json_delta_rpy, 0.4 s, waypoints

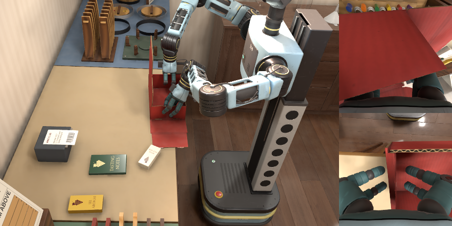R 448 -87 855, 0 0 -100, -5 100 0, 35, tips 19 -26 110, 19 25 110, -19 25 110, -19 -26 110. L 454 123 853, 48 27 -83, -8 96 27, 0, tips 18 10 129, 19 -4 127, -19 -1 124, -19 12 130. Base. Camera 518 1216 1803, -5 -75 -66, -100 2 5

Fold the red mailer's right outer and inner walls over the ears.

{"right": {"position": {"x": -0.1, "y": -0.5, "z": -0.4}, "rotation": {"roll": -0.2, "pitch": 0.4, "yaw": -0.4}, "thumb": {"thumb_x": 0.0, "thumb_y": 0.1, "thumb_z": 0.6}, "index": {"index_x": 0.0, "index_y": -0.1, "index_z": -0.6}, "middle": {"middle_x": 0.0, "middle_y": 0.1, "middle_z": 0.1}, "ring": {"ring_x": 0.0, "ring_y": -0.4, "ring_z": -0.1}}, "left": {"position": {"x": 1.0, "y": -0.3, "z": -4.2}, "rotation": {"roll": -0.1, "pitch": 0.3, "yaw": 0.2}, "grip": 0.89, "thumb": {"thumb_x": 0.0, "thumb_y": 53.6, "thumb_z": 2.2}, "index": {"index_x": 0.0, "index_y": -53.8, "index_z": 7.1}, "middle": {"middle_x": 0.0, "middle_y": -62.6, "middle_z": 7.4}, "ring": {"ring_x": 0.0, "ring_y": 48.4, "ring_z": 3.2}}, "base": {"forward": 0.2, "left": 0.0, "turn_left": 0.0}}
